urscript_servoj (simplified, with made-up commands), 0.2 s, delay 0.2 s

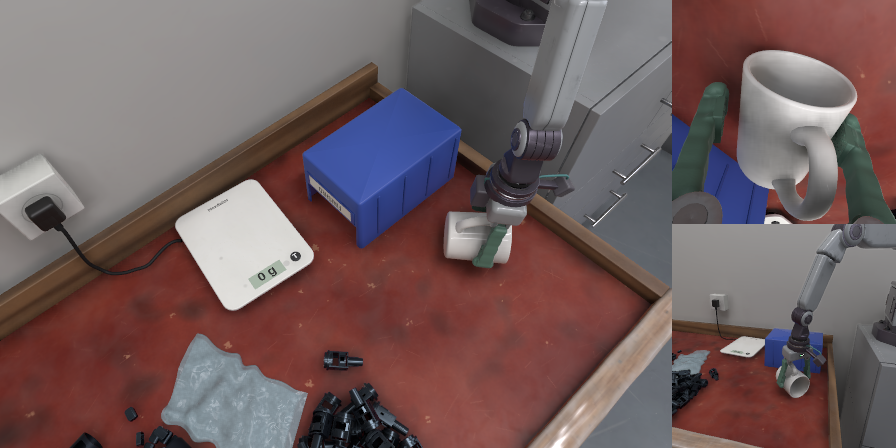R joints -43 87 71 -16 23 97, 354 303 49, 8 -7 -99, 64 77 -1, 90. Camera 736 553 716, -24 -49 -83, -85 52 -6
servoj([-0.7563, 1.5235, 1.2308, -0.2724, 0.3944, 1.7011])
rq_move(25)

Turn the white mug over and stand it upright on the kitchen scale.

servoj([-0.8993, 1.5683, 1.2017, -0.8494, 0.5435, 2.3697])
